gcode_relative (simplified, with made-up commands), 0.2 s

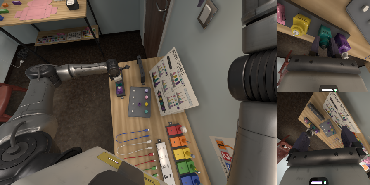R 640 44 591, 22 10 -97, 0 -99 -10, 94. L 472 315 96, 0 0 -100, -65 -76 0, 27. Base. Head 24 69. Camera 211 23 750, 33 15 -93, 40 -91 0

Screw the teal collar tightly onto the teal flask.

T2 G91 G1 X0.0 Y0.0 Z0.0 A0.0 B0.0 C-22.9 S0.4
